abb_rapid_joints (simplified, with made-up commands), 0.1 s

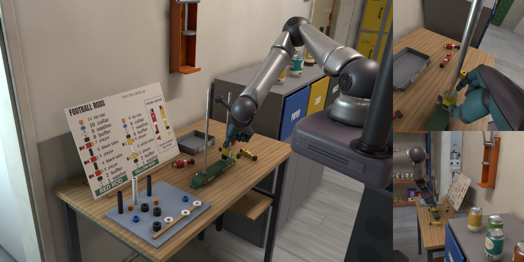R joints 24 77 53 122 57 -90 9, 461 55 107, 39 11 -92, 26 -96 0, 18, tips 15 24 124, 15 71 125, 6 43 74, -10 40 66, -22 40 59. Torso joints 721. Base. Camera -320 894 652, 69 -60 -41, -64 -77 4
MoveAbsJ [23.7,77.4,53.4,122.4,57.2,-89.7,8.7], v10, fine, tool0;
g_MoveTo 18.2;
Set_thumb [14.9,23.7,124.2];
Set_index [15.4,70.5,125.5];
Set_middle [6.5,43.4,74.0];
Set_ring [-9.7,39.9,65.9];
Set_little [-21.5,39.8,58.8];
Set_torso [720.9];
Set_base [0.0,0.0,0.0];

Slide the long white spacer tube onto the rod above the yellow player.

MoveAbsJ [20.8,78.0,54.4,128.2,57.0,-94.2,14.2], v300, fine, tool0;
g_MoveTo 18.5;
Set_thumb [14.9,23.8,124.2];
Set_index [15.6,70.8,125.3];
Set_middle [6.3,43.5,73.9];
Set_ring [-9.7,39.9,66.5];
Set_little [-21.5,40.0,58.9];
Set_torso [722.3];
